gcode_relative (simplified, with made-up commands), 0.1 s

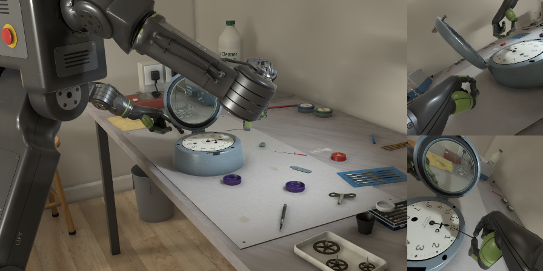R 494 -241 94, -3 9 -100, 84 54 3, 0, tips 17 35 106, 19 55 108, 6 44 69, -10 41 62, -22 40 56. L 449 43 26, 15 -34 -93, -83 47 -31, 0, tips 33 -78 94, 29 -110 122, 5 -40 64, -10 -38 59, -22 -37 54. Base. Camera -638 -989 554, 74 59 -33, 61 -79 -4

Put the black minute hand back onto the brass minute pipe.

T1 G91 G1 X-7.5 Y10.5 Z-0.4 A0.0 B0.0 C-0.2 S0.0
